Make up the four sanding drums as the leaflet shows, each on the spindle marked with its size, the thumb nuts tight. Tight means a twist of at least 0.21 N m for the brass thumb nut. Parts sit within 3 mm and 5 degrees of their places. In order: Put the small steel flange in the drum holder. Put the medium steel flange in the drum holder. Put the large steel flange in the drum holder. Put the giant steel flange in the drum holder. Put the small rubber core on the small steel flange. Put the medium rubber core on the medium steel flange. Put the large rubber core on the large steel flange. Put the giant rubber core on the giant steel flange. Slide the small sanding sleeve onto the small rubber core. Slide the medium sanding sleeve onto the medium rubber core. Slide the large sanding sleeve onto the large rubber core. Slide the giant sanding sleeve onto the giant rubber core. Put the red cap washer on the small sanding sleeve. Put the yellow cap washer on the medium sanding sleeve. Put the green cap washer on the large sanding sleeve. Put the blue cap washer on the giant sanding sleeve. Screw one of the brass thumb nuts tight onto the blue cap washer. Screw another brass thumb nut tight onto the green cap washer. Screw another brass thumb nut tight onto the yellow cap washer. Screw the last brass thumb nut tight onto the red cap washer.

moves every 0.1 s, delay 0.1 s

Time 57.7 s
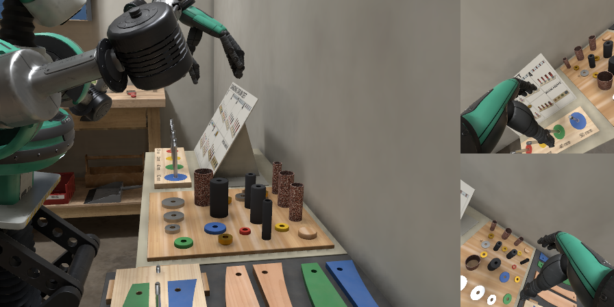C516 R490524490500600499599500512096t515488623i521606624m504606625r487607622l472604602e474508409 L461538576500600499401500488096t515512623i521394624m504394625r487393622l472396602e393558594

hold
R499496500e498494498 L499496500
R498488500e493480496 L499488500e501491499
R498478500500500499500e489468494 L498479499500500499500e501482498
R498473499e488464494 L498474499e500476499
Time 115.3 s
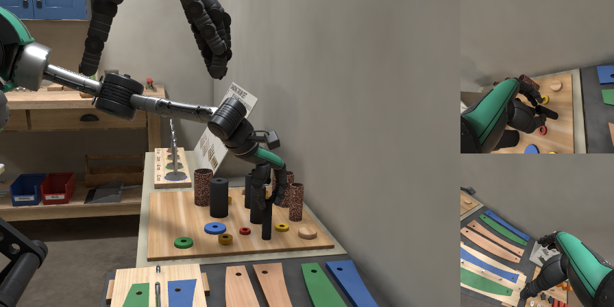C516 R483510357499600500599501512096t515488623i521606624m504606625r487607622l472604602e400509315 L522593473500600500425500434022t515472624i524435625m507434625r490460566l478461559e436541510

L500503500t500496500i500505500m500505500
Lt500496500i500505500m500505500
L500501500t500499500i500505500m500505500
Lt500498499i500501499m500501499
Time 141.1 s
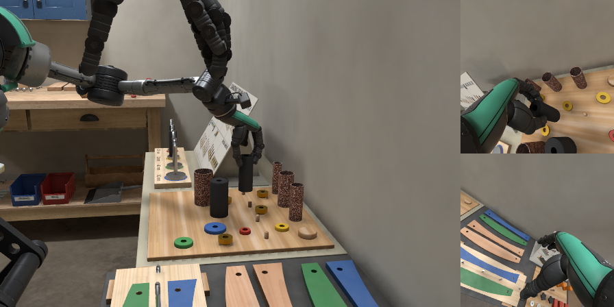C516 R483510358499600500599501512096t515488623i521606624m504606625r487607622l472604602e400508315 L510580515500600500424500435028t515475624i524432625m506431625r490459557l478459551e420539543

L478484549500499501500e470486530
L477484549
L477483549
L475484548
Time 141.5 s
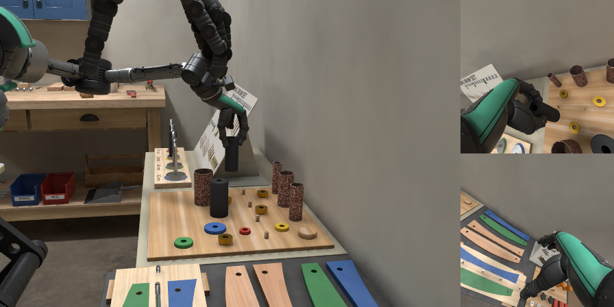C516 R483510358499600500599501512096t515488623i521606624m504606625r487607622l472604602e400508315 L502574536500600500424500435028t515475624i524432625m506431625r490457556l478458551e407534556

L473484547500499500500
L471484546
L470483545500499501500
L469483544
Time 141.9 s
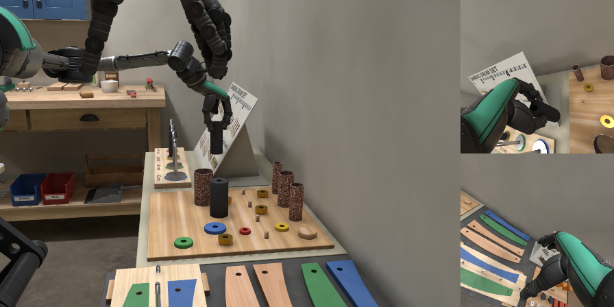C516 R483510358499600500599501512096t515488623i521606624m504606625r487607622l472604602e400508315 L490567555500600500425501434028t515475624i524432625m506431625r490457556l478458551e392528565

L468484543499499501500
L466484543
L465484542
L464485541500499500500
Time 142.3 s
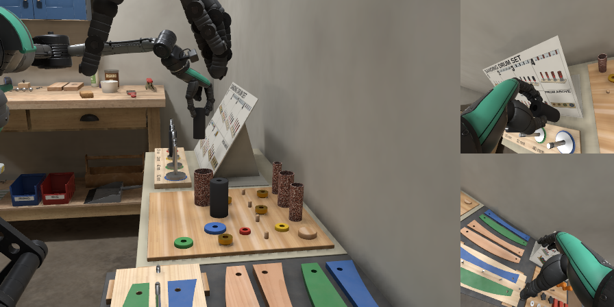C516 R483510358499600500599501512096t515488623i521606624m504606625r487607622l472604602e400508315 L477560573500600500425500434028t515475624i524432625m506431625r490457556l478458551e376519569

L464486541
L464490541e464477496
L466494538
L475504529
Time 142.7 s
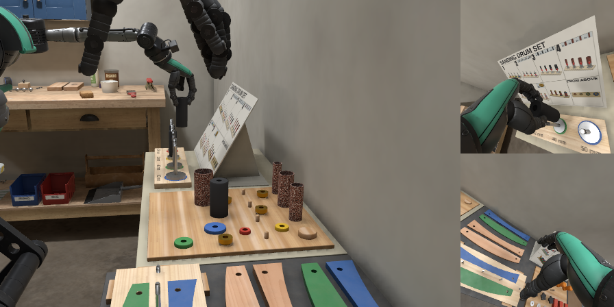C516 R483510358499600500599501512096t515488623i521606624m504606625r487607622l472604602e400508315 L465556587500600500426500433028t515475624i524432625m506431625r490457556l478458551e360508569

L484512518
L493511508
hold
L500499500500499500500
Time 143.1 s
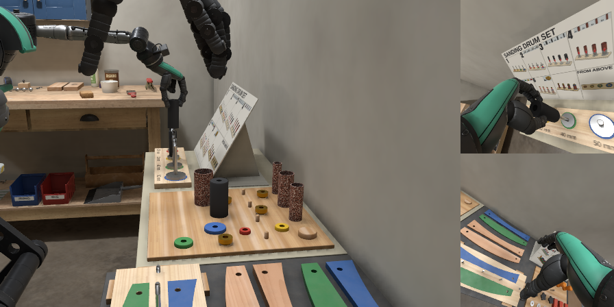C516 R483510358499600500599501512096t515488623i521606624m504606625r487607622l472604602e400508315 L457559596500600500426500433028t515475624i524432625m506431625r490457556l478458551e354504567

hold
L500499499
L500500499
L500502498502500499500
